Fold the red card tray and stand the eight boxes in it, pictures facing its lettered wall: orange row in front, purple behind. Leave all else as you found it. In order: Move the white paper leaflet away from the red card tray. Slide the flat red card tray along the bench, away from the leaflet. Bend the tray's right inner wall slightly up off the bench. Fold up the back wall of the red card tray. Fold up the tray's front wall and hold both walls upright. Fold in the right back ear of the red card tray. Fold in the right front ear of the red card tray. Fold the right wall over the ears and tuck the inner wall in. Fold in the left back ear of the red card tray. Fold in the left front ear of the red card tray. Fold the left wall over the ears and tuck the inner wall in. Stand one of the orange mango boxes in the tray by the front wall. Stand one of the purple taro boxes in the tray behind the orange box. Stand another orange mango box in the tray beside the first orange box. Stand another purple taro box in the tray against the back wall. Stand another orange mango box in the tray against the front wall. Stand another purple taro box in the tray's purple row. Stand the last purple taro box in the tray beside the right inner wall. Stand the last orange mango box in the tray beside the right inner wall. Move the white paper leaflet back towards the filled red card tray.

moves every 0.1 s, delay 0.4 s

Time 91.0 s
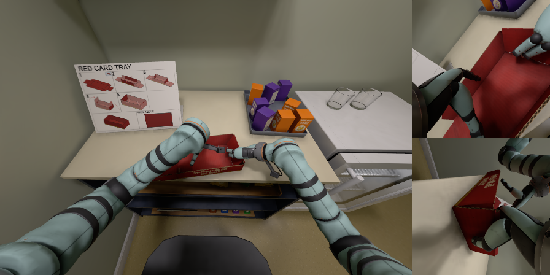C550 R530620329487576564401490492020t510524603i517557605m503556604e596617250 L495614323500599487500487401081t484520591i518410604m504370585e436605282 E501542

R501500500 L500483499t524499508i500489494m500533522e491481516
L500483500t523505502i500486491m500524511e491479517
R500500500 L500487499t512511494i500483488m500504496e493483513
L500492499502500500500t507511492i500487490m500495491e495491506
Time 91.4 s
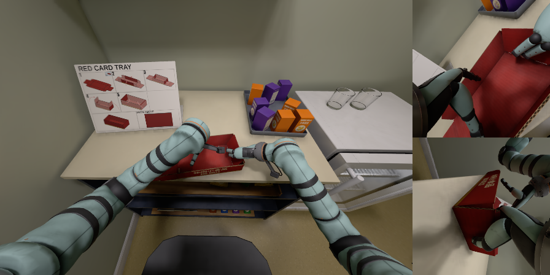C550 R530620329487576564401490492020t510524603i517557605m503556604e596617250 L495614323500599486500486401081t484520591i518410604m504366580e436605282 E501542

R499500500500501500500 L500498499504500500500i500490491m500497494e496498501
R499500500500503500500 L499501500504500499500t502503496i500496495m500500498e496501499
R499500500500505500500 L500501500504500499500i500499498e496501499
R499500500500507500500 L500501500504500500500m500500501e496499500
